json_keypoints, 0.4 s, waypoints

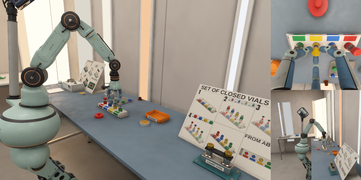R 365 -252 78, 0 0 -100, 59 81 0, 24, tips 0 -20 146, 17 10 147, -18 10 147. Base. Camera -399 -1100 491, 72 63 -28, 66 -75 2
{"arm": {"points": [364.9, -252.0, 197.9, 351.7, -269.6, 77.9, 377.5, -234.0, 77.9], "thumb": [0.0, -19.5, 146.4], "index": [17.4, 10.0, 146.6], "middle": [-17.7, 10.1, 146.5]}, "base": [0.0, 0.0, 0.000]}

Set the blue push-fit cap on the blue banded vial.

{"arm": {"points": [364.9, -252.0, 198.0, 348.7, -273.8, 78.0, 380.6, -229.8, 78.0], "thumb": [0.0, -25.6, 146.4], "index": [21.6, 12.6, 146.8], "middle": [-22.7, 13.1, 146.5]}, "base": [0.0, -0.1, 0.000]}
